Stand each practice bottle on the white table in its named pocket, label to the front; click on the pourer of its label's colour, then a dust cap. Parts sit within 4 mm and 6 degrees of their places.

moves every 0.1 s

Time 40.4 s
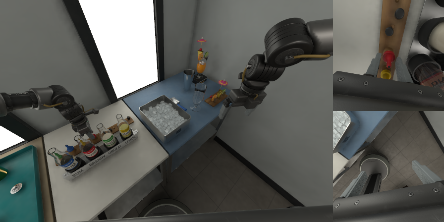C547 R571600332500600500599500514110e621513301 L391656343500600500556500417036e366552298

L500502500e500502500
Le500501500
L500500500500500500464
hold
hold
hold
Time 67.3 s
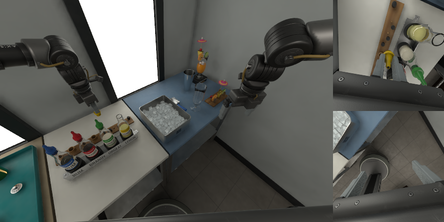C547 R571600332500600500599500514110e621513301 L413613355500600500570500428018e380527305

L557470506e540471515
L555479493e531478510
L551489482e522488507
L539497479e512496505
L526500483
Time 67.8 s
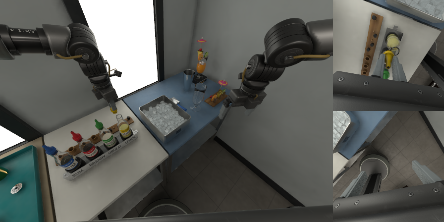C547 R571600332500600500599500514110e621513301 L435606351500600500570500428018e393518310

L513502490
hold
hold
hold
L501505500
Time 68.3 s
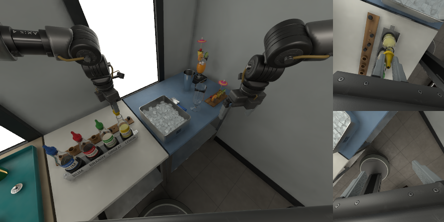C547 R571601332500600500599500514110e621513301 L439607348500600500570500428018e394518310

L502511500
L502516500
L500517500
L500517500
L500515500
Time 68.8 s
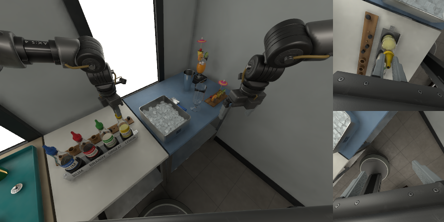C547 R571601332500600500599500514110e621513301 L439614348500600500570500428018e394523312

L500513500
L500513500
L499513500
L499513501
hold
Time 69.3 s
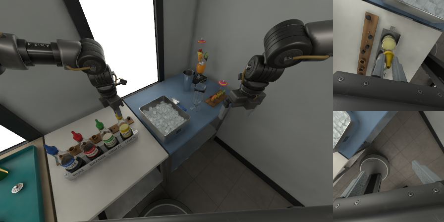C547 R571601333500600500599500514110e621513302 L439615349500600501570500428018e394524314

hold
hold
L499506501
L500501501499500500522
L500499501
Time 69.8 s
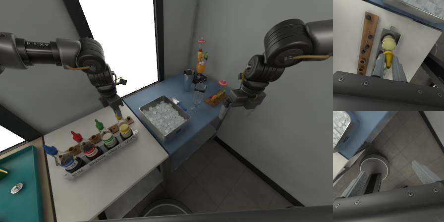C547 R571601332500600500599500514110e621513301 L439615349500600500570500428022e394524313

L500499500
hold
L500497498
L500490499
L500481501
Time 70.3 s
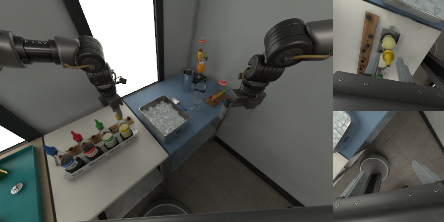C547 R571600333500600500599500514110e621513301 L440612348500600500570500428040e394523313

L499475503
L497474505500500500496
L490482515
L484494527500500500494
L481510537e513507509
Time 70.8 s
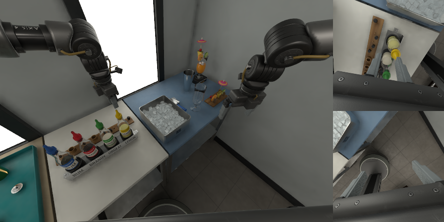C547 R571600333500600500599500514110e621513301 L436604354500600500570500428034e395518311

L484524541e518516514
L490539541e522528519
L496552537e525538522
L500561534
L502564530
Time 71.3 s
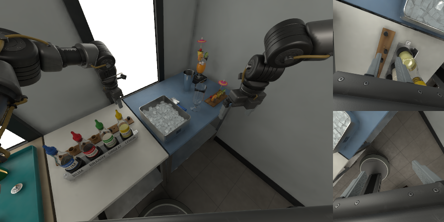C547 R571601332500600500599500514110e621513301 L432626374500600499570499428034e407532320

L504563526
L505561520e529555512
L505549513
L504535507
L502517504
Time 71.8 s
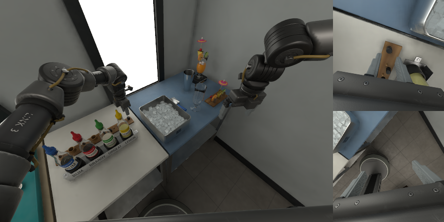C547 R571600332500600500599500514110e621513301 L434650382500600500570500428034e420554325

L501507501
hold
hold
L500506500
L500513500500500500496
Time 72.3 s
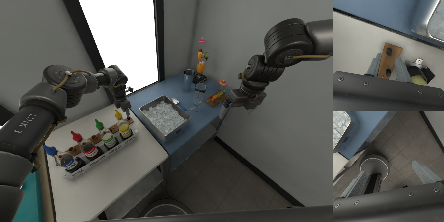C547 R571600332500600500599500514110e621513301 L434652382500600500570500428034e421556325

L500521499
L500523499
L501521500
L501516500
L500510500
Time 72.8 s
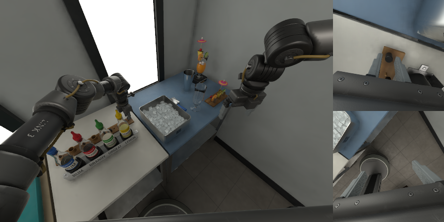C547 R571600332500600500599500514110e621513301 L434661382500600500570500428030e425564325

L499506500
L500502500
hold
L500500500500500500470
hold
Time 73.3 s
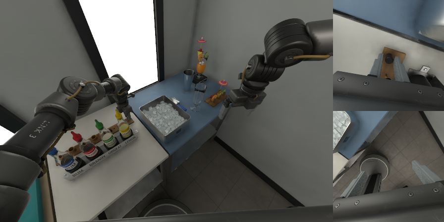C547 R571600332500600500599500514110e621513301 L434662382500600500570500428020e425565325

hold
hold
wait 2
L500491500
L500481499
L499465499
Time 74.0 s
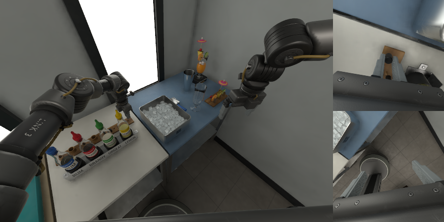C547 R571601332500600500599500514110e621513301 L434659382500600500570500428018e424563325

L497455496
L494444493
L490438489e470457493
L488434486e468455489
L488435484e472453486
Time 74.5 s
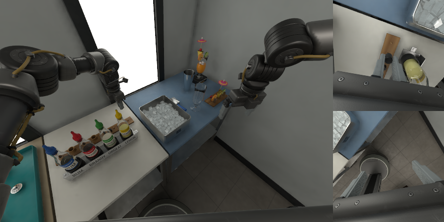C547 R571600332500600500599500514110e621513301 L430629378500600501570500428018e411542323

L491436480
L496438475e479451481
L503446466e478454478
L510456458e480456476
L519472453e482468479
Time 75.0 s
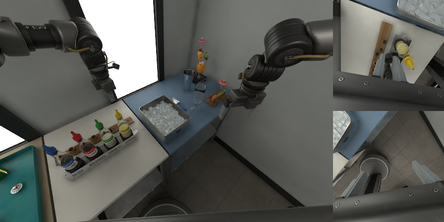C547 R571600332500600500599500514110e621513301 L431603363500600501570501428018e399519313

L524485453e487480485
L523496462
L517501474
L510502486
hold
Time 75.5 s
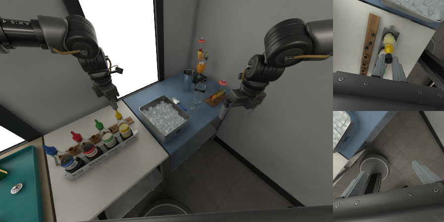C547 R571600332500600500599500514110e621513301 L439601349500600500570500428018e395514309

hold
hold
L500505500
L501509500
L501512500
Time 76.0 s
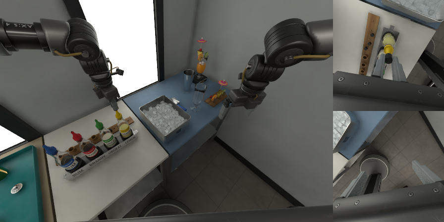C547 R571600332500600500599500514110e621513301 L439603348500600500570500428018e395515309

L500512500
L500513500
L500512500
L500511500
L500511499
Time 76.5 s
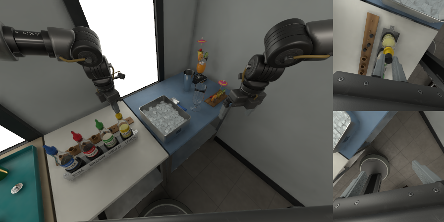C547 R571600333500600500599500514110e621513301 L439607349500600500570500428018e395518311

L500511500
hold
hold
hold
L500506500
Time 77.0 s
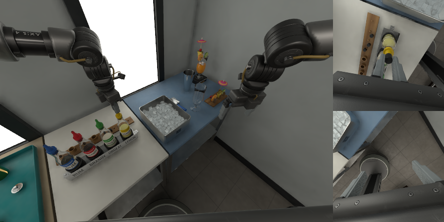C547 R571600333500600500599500514110e621513302 L439607349500600501570501428018e395518312

L500501500499500499516
L499500500
hold
hold
L501497499
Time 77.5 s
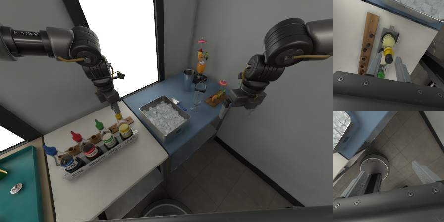C547 R571600332500600500599500514110e621513301 L439607348501600500570499428034e394518310

L500491500
L498485504500501500500
L490486512500505500500
L481493521501509500500
L473503530500515500500
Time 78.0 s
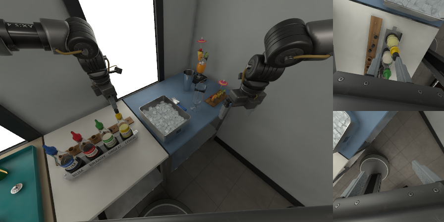C547 R571600333500600500599500514110e621513301 L434603354501600500564500423034e394516310

L469513534500520500500
L472532530500525500500
L478549522501528500500
L484564513501529501500e499541514
L488570507501527501500e496551513
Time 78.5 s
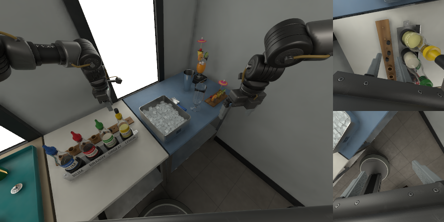C547 R571600332500600500599500514110e621513301 L423623365500600500525500403034e396527314

L493573501500521500500e497553511
L496569498500515500500
L500554496501508500500
L502536496501503500500
L502518497
